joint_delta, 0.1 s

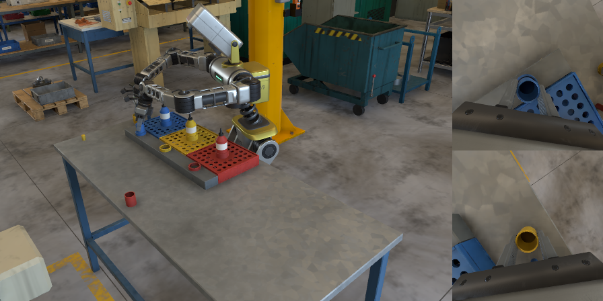R joints 92 64 -102 104 -102 69 -135, 481 -314 32, 25 -1 -97, -4 -100 0, 39. L joints 89 4 -91 78 -104 78 48, 504 -74 80, 27 -13 -95, -45 -89 -1, 39. Torso joints 373. Base. Camera 757 1774 904, -31 -82 -47, -93 37 -4

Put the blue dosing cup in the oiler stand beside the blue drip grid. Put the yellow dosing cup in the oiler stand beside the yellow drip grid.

R500500500500500500500494 L495500497500496495501494
